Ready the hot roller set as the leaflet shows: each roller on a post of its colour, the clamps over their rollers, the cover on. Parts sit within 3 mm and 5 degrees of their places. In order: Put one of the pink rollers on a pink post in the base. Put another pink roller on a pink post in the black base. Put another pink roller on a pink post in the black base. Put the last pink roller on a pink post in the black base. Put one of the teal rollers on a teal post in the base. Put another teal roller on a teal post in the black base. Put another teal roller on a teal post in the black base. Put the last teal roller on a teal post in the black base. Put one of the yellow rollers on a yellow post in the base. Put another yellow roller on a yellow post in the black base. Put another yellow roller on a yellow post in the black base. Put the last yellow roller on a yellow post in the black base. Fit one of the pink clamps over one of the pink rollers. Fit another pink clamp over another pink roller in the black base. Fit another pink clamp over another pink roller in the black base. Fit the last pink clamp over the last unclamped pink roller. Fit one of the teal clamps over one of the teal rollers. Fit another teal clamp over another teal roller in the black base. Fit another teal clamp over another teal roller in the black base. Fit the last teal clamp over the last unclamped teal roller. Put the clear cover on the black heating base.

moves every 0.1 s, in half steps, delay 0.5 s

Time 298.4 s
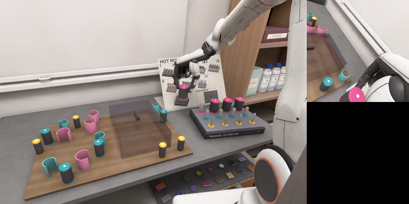C528 R543586450499600501421499561023t522536676i522596677m510564589r486561580l469560572e567484338

R504506499
hold
hold
R499498498
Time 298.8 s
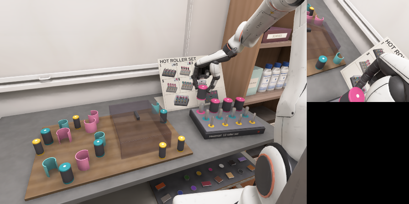C528 R564589454499600500421499561023t522536676i522596677m510564589r486561580l469560572e574488344

hold
hold
R497500499
hold
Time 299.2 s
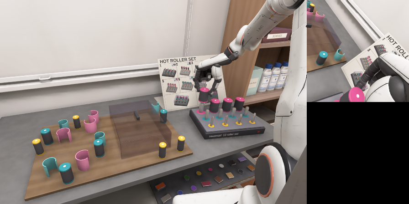C528 R566592454500600500421500561023t522536676i522596677m509564589r486561580l469560572e575488346

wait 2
R501508497
R500518496502500499500
R500520496
R500516496
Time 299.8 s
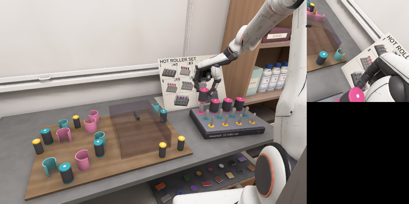C528 R565592454500600500421500561023t522536676i522596677m509564589r486561580l469560572e574489346

R501524497
R502534499
R501542497
R501540497
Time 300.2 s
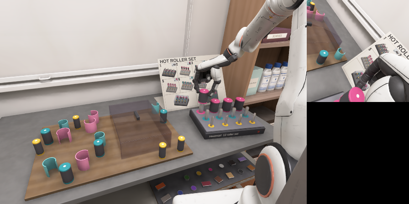C528 R565594454500600500421500561023t522536676i522596677m509564589r486561580l469560572e575489346

R499534496t500514497
R501524497
R501510497
R501502497
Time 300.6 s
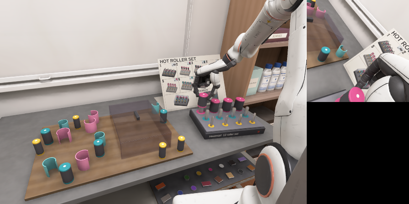C528 R565600454500600500421500561023t522536676i522596677m509564589r486561580l469560572e575490348

hold
hold
Rt500507499i501493499
Rt500499500i500499500
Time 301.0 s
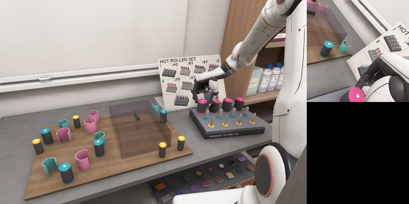C528 R565608454500600500421500561023t521536676i522597678m510564589r486561580l469560572e576492351

Ri500501500
Rt500498500i500501500
Rt500498500i500502500
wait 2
Rt500499500m500499502r500499501l500499501
R499486498t500499500m500499507r500499502l501498505
R499466498i500501500m499499508r500497509l500498504
R481448495500502500500t500501500i500499500m499499513r500497513l501497511
R450438487500504500500t501506499i501494499m500499508r500499509l501498507
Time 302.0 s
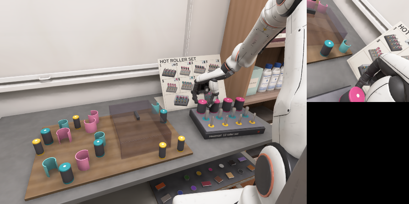C528 R566609454500600500421500561028t521533676i522600678m509564589r486561580l469560572e576492352

R415448479500508500500t501501500i500499500m500500506r500500505l501499506
R382472473498512501500t500505499i500495499m500500501r500501500l501500501
R366492468498514501500t500499501i499501501m500500502r500500501l500500501
R363498467500514500500t500502500i500497500m499500500r499500500
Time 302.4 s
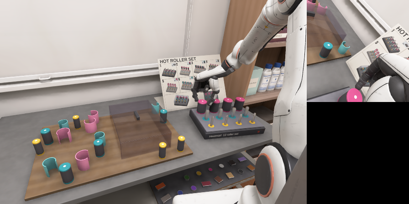C528 R565604454500600501421500561028t521532676i522601678m509563597r486558586l469557577e576491350

R376504469500512500500t500498501i500502501m500500501r500500501l500500501
R395516472501510502500
R426524481503508501500i499501500
R461530489
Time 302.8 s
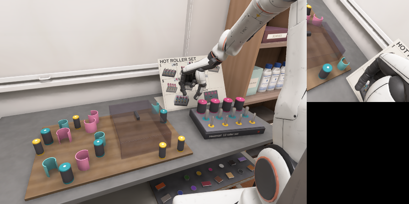C528 R544596450500600499425501567021t522537676i522597677m509562604r486557593l470555584e568486341

R487526494
hold
hold
R504496499501500502500
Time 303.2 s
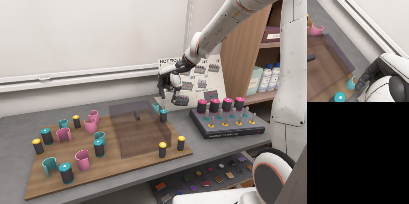C528 R519599444501600499432501573024t522535677i522599679m509561605r486557594l469555585e560483336

hold
hold
hold
hold
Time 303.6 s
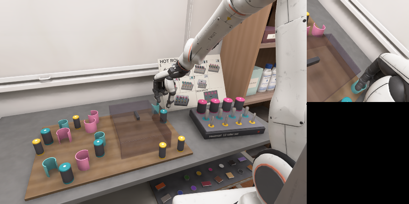C528 R515603443501600500432501574024t521535677i521598678m509561605r486557594l470555585e558484337

R504498499
hold
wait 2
R502518495
R504538494
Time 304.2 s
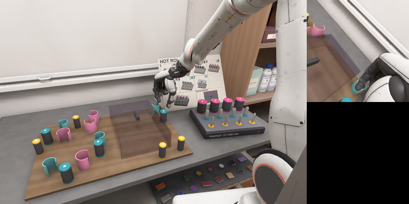C528 R515603443500600500432500574024t521535677i521598678m509561605r486557594l470555585e558484337

R504550494
R503550497
R501540497
R501526497
R501512497
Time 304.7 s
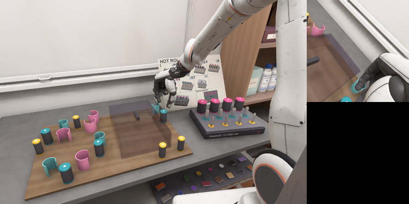C528 R516604443500600500432500574024t521535677i521598678m509561605r486557594l470555585e558484337

hold
hold
Rt500504500i500497500
Rt500506500i500495500
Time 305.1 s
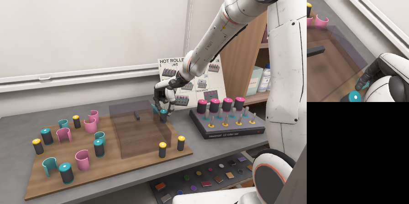C528 R516615443500600500432500574024t521535677i521598678m509561605r486557594l470555585e557487343

Rt500506500i500495500
Rt500505500i500494500
Rt500501500i500494500
Rt500503499i500496499r500500499
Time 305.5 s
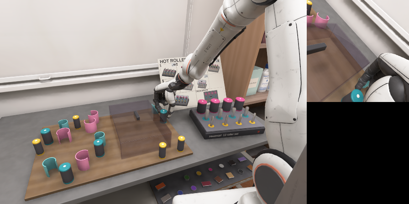C528 R516617443500600500432500574024t521535677i521598678m509561605r486557594l470555585e557487344

Rt500509497i501492497m500500496r500500497l501500497
Rt501516496i502487496m500499495r500500496l501501496
Rt501516496i502487496m500500495r500500496
Ri502486496m500500495r500500496l501501496
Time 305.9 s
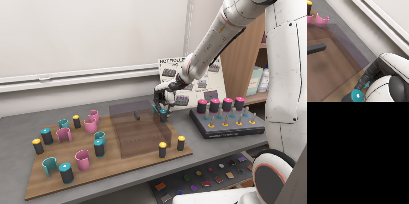C528 R516617443500600500432500574016t522540677i522594678m509561605r486557594l470555585e557487344

Rm500500495r500500496
Rm500500496r500500496l501501497
Rm500500496r499501496l500501497
R501494497m500500496r499501496l500501497
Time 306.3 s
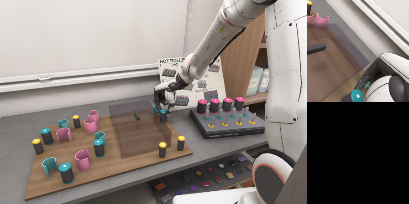C528 R516617443500600500432500574014t522541676i522592678m509561602r486557591l470556582e557487344

R501478497m500500496r500501496l500501497
R502458499m500501497r500501497l500501497
R502432499
R504410499m500502498r499502498
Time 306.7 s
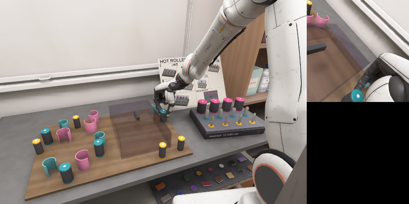C528 R516617443500600500432500574013t522542676i522592678m509561596r486557586l470557578e557487344

R515392501
R537394501
R581424503
R620462505
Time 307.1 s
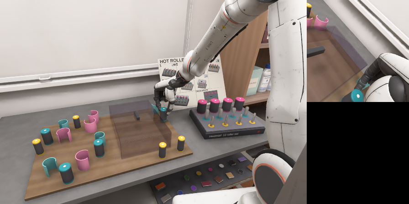C528 R516612443500600500432500574014t522542676i522592678m510562591r486558582l470559574e558486341

R637488505
R640496506
R640500506
R637502505
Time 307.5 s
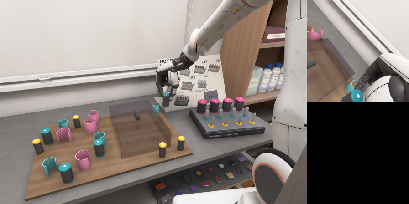C528 R520591443500600501433499574015t522542676i522592678m510564589r486560580l469559573e561481330

R639502504
R641500505
R640500506
R639502504
